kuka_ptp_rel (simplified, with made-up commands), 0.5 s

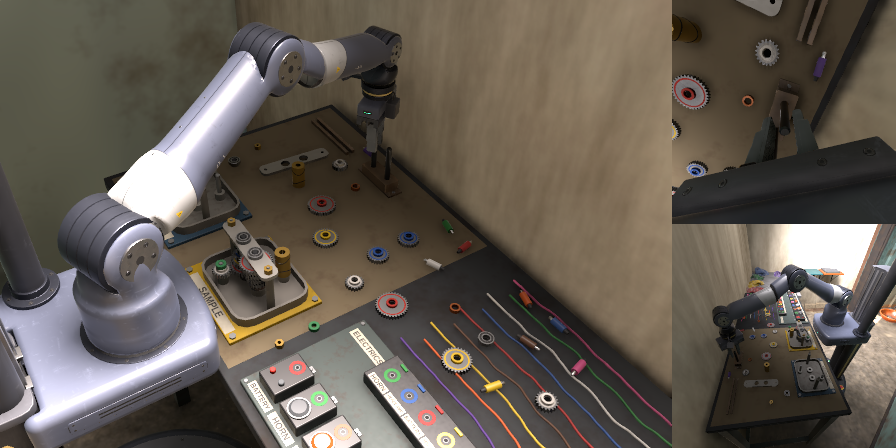R joints -20 72 32 0 76 76, 678 232 91, 0 0 -100, 82 57 1, 25. Torso joints 585. Base. Camera -48 -752 939, 40 63 -67, 85 -53 1

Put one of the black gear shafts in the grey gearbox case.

PTP_REL {A1 0.04, A2 0.15, A3 -0.36, A4 -0.03, A5 0.34, A6 -0.03}
GRIP(0.0)
